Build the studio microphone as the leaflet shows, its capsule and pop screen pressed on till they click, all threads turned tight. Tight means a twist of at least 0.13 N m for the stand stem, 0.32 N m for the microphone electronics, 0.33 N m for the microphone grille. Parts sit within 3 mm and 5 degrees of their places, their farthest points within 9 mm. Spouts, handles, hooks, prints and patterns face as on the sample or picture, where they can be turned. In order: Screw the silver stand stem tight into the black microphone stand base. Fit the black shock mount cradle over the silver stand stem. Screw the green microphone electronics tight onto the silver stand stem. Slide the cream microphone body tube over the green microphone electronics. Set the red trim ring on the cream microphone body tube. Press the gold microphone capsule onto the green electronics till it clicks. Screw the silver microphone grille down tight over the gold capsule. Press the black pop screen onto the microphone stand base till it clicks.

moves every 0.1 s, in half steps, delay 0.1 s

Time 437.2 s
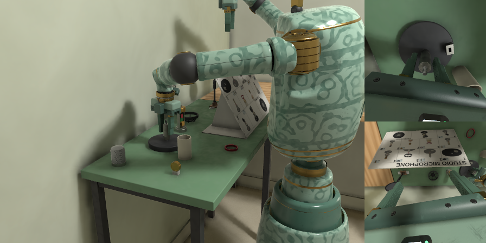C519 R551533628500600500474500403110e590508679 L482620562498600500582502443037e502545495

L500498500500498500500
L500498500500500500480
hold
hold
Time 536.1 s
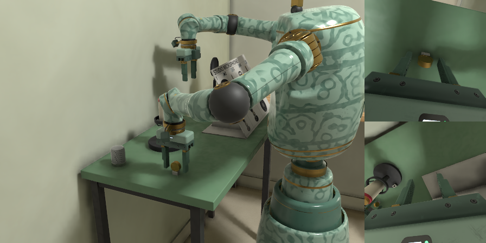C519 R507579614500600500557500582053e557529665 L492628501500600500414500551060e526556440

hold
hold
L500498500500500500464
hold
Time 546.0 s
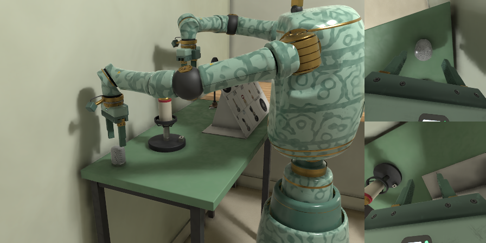C519 R507579614500600500558500582053e557529665 L443612524500600500443500582082e504554487

L502506496
L503520492
L502534490
L502544496
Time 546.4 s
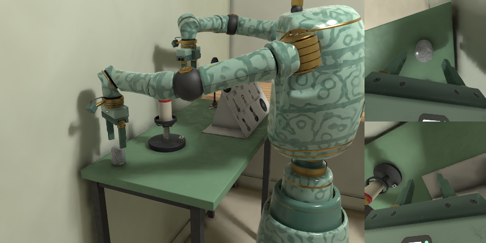C519 R507579614500600500557500582053e557529665 L443614523500600500443500582082e505555486

L501542499
L501534501
L500524500
L501516499
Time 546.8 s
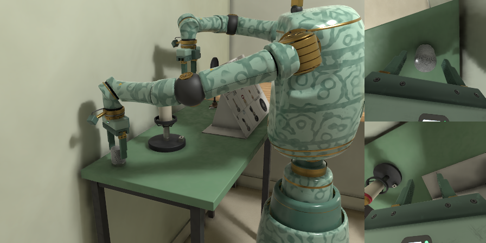C519 R507579614500600500557500582053e557529665 L443624523500600500443500582082e505559488

L501508499
hold
L501500501
L501500501500500500460
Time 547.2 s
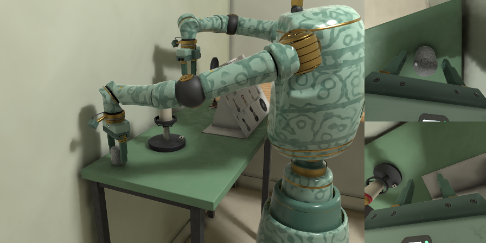C519 R507579614500600500557500582053e557529665 L443626523500600500443500582082e506560488

hold
hold
hold
hold
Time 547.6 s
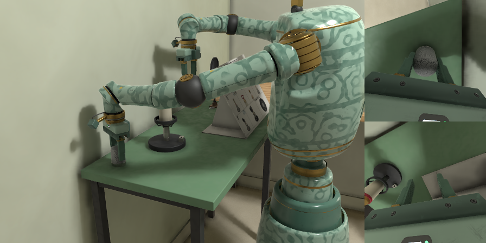C519 R507579614500600500557500582053e557529665 L443626523500600500443500582047e506561489

hold
L501468499500498500500
L501436499500496500500
L503412500500492500500e491456479
L504402502500486500500
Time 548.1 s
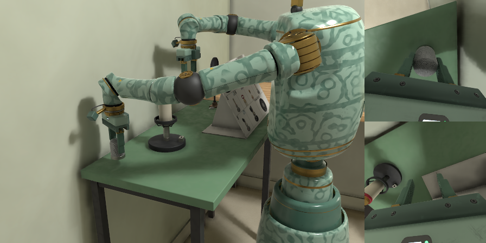C519 R507579614500600500557500582053e557529665 L443617523500600500441500581047e505558486

L506396503500484500500
L506396503499484499500
L506396503499484499500
L507394504500484500500
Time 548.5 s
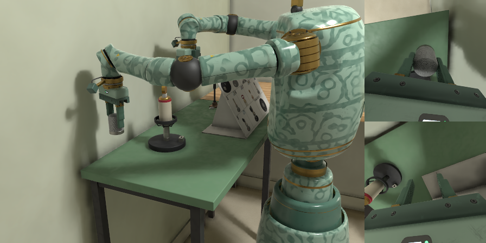C519 R507579614500600500558500582053e557529665 L444595524500600500432500573047e503547483

L511396509500484500500
L518400516500484500500
L527408529499484499500
L540420542500484497500
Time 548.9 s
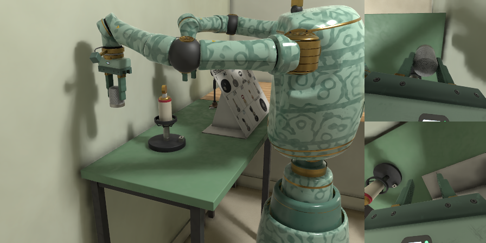C519 R507579614500600500557500582053e557529665 L447572527499600500424499565047e503535484

L555446555500484500500
L566472567500484500500
L571486573501484499500
L573492574501484499500
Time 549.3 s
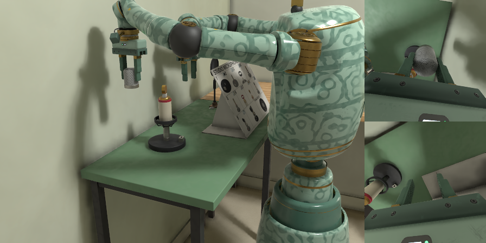C519 R507579614500600500557500582053e557529665 L459562540499600499416500555047e503525486

L574496576501484499500
L573496577501484499500
L571498576501484499500
L567502571500486500500
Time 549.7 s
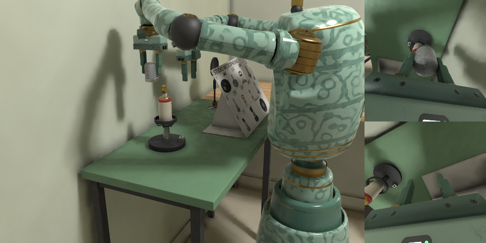C519 R507579614500600500557500582053e557529665 L474561556500600500410500544047e504521492

L556510557500488500500
L543514542501490499500
L523510522
L507502507
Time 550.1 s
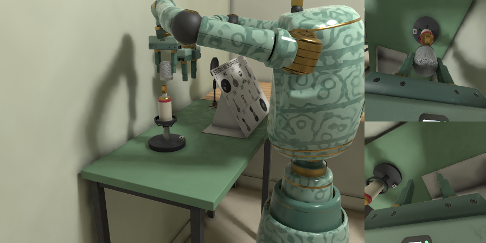C519 R507579614500600500557500582053e557529665 L485563568500600499407500536047e505518499

hold
hold
L493502484
L488508470
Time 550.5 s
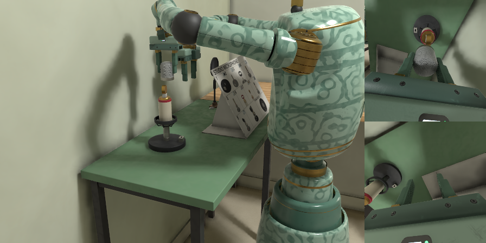C519 R507579614500600500557500582053e557529665 L485563568500600500407500536047e505519500

L487514468
L489516477
L495520489
L499522496
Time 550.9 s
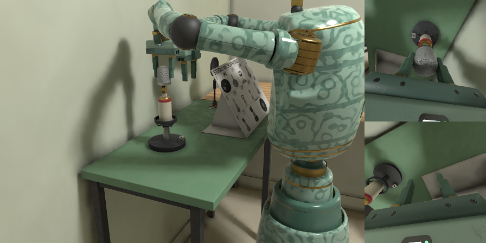C519 R507579614500600500557500582053e557529665 L482567562500600500407500536047e504521495

L501528499
L503532500
L503530500
L500526500
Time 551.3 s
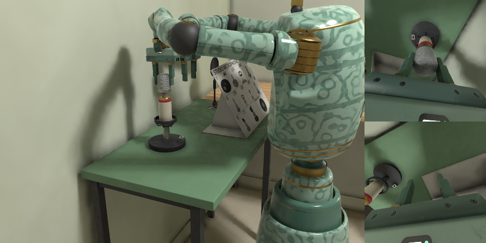C519 R507579614500600500558500582053e557529665 L482573562500600500407500536047e503525494

L500518500
L501512499
L503508500
L501508501
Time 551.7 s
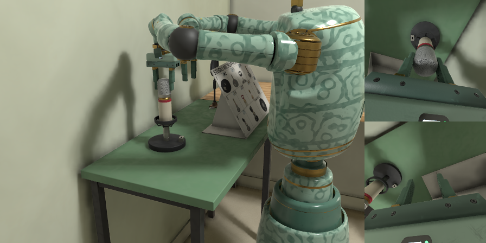C519 R507579614500600500557500582053e557529665 L482578562500600500407500536047e503528494

L500508500
L501510499
hold
hold
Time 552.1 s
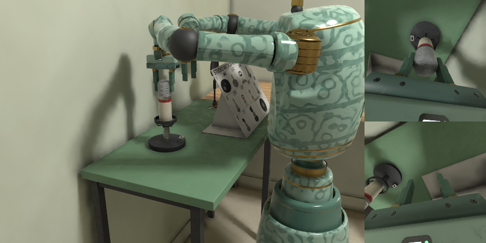C519 R507579614499600500557500582053e557529665 L482579562500600500407500536047e503529493

hold
hold
L501506501500544500500
L501506501500588500500
L503506500500604500500
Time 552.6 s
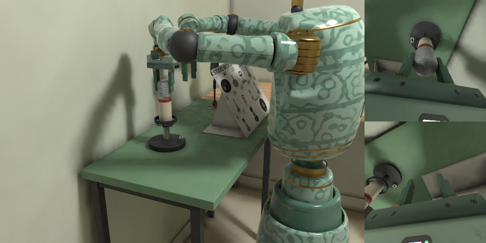C519 R507579614500600500557500582053e557529665 L482579562500600500417500556047e502530494

L501506501500604500500
L501506501500604500500
L501504501500606500500
L501504501500606500500
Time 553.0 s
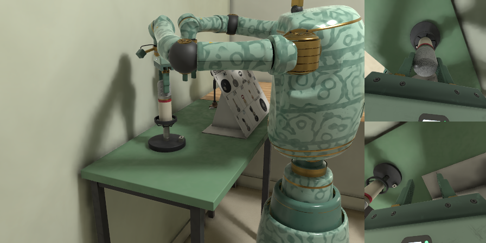C519 R507579614499600500557500582053e557529665 L482579562500600500481500598047e502537494

L501504501499604501500
L501504501499606501500
L501502501499606501500
L501502501499606501500e501520507
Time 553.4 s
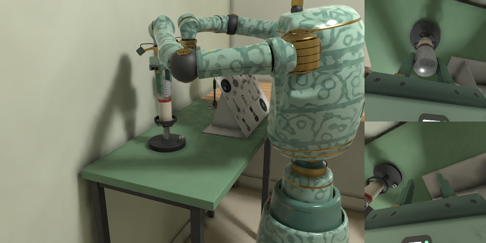C519 R507579614500600500557500582053e557529665 L482579562500600500557500582047e502544496

L501502501499604501500e500506503
L501502501499604501500e501502501
L501502501499606501500e501502501
L501502501499606501500
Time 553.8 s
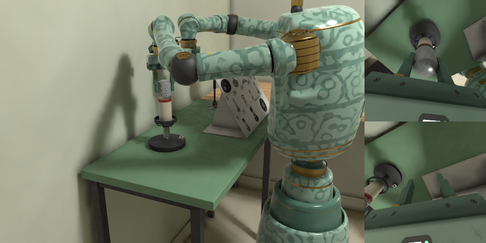C519 R507579614499600500557500582053e557529665 L482579562501600500598499518047e503546497

L501502501499606501500
L501500501499606501500
L501500501500598503500
L500500503500560503500
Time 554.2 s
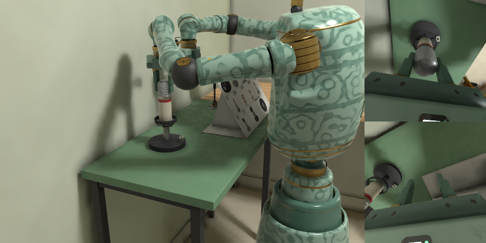C519 R507579614500600500558500582053e557529665 L482579562501600500582499443047e503550498

L500500503500522503500
L501500501
hold
L501500501501500501515
